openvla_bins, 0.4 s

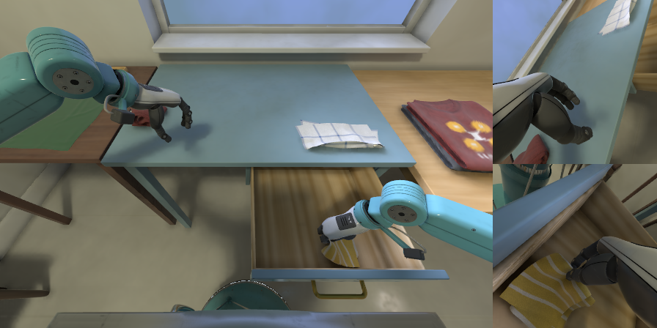R 257 214 505, 27 57 78, -96 16 22, 0, tips 18 53 123, 22 66 125, 3 55 126. L -179 -87 446, 0 58 81, -57 67 -48, 46, tips 15 -16 124, 21 -77 125, 4 -78 125. Base. Head 0 54. Camera 1209, 0 -58 -81

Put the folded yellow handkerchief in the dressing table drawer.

101 145 152 127 147 114 0 128 128 128 128 128 128 128 128 128 128 128 128 128 128 128 124 128 128 128 128 128 128 128 128 128 128 128 128 128 128
